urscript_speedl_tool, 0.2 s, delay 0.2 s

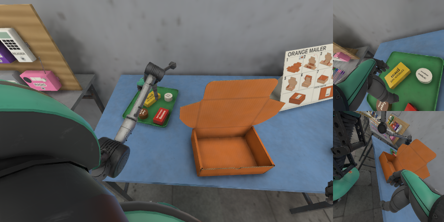R 455 448 54, -17 98 10, -81 -20 55, 57, tips 15 11 124, 21 83 125, 4 83 125, -13 84 122, -27 86 109. L -93 485 566, 5 100 6, 60 1 -80, 81, tips 14 2 124, 21 -95 126, 4 -95 125, -13 -96 122, -28 -96 107. Base. Head 33 46. Camera 581, -2 74 67, 100 3 0

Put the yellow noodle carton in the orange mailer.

speedl(in_tool([0.000, 0.000, 0.000, 0.00, 0.00, 0.00]), a=5) # right
rq_move(103) # right
set_thumb([0.000, 0.000, 0.000]) # right
set_index([0.000, 0.000, 0.000]) # right
set_middle([0.000, 0.000, 0.000]) # right
set_ring([0.000, 0.000, 0.000]) # right
set_little([0.000, 0.000, 0.000]) # right
speedl(in_tool([0.006, -0.007, 0.002, -0.01, -0.03, -0.05]), a=5) # left
rq_move(21) # left
set_thumb([0.000, 0.000, 0.000]) # left
set_index([0.000, 0.000, 0.000]) # left
set_middle([0.000, 0.000, 0.000]) # left
set_ring([0.000, 0.000, 0.000]) # left
set_little([0.000, 0.000, 0.000]) # left
set_base([0.000, 0.000, 0.00])
set_head([0.00, 0.00])
